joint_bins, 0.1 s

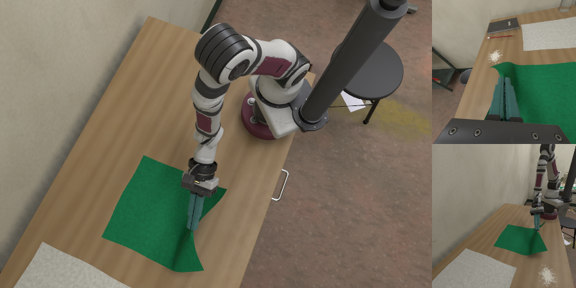R joints -17 34 144 -23 -63 -144, 337 232 104, 47 68 -57, 69 -68 -25, 2. Camera 296 300 927, -11 -28 -95, -92 38 -1

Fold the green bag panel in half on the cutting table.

143 129 119 103 129 146 9
